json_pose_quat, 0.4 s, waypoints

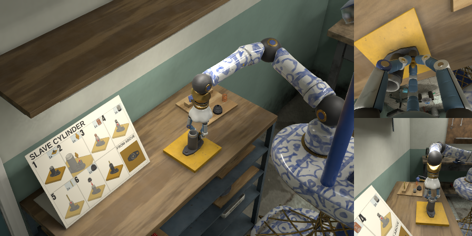R 442 287 71, -1 1 -100, -77 -64 0, 8, tips 0 -12 147, 11 7 147, -10 6 146. Camera -471 1300 1381, 53 -52 -67, -70 -72 0
{"arm": {"position": [0.442, 0.287, 0.071], "rotation": [0.001, -0.904, 0.427, 0.005], "gripper": 0.008, "thumb": [0.000, -0.012, 0.147], "index": [0.011, 0.007, 0.147], "middle": [-0.010, 0.006, 0.146]}}

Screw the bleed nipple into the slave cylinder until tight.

{"arm": {"rotation": [0.002, -0.828, 0.561, 0.009], "gripper": 0.029, "thumb": [0.000, 0.017, 0.128], "index": [-0.023, -0.014, 0.116], "middle": [0.023, -0.013, 0.116]}}
